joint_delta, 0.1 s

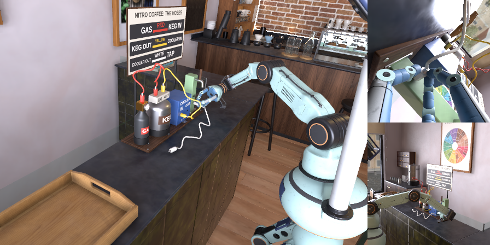R joints 40 61 57 -109 -96 35, 574 -213 993, 38 88 -29, -14 37 92, 7, tips 0 -24 146, 5 1 147, -5 2 148. Torso joints 274. Base. Camera 100 996 1538, 37 -81 -46, -88 -46 9

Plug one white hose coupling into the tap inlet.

R495513471505500515519t500523489i468483471m532482470 B500500500
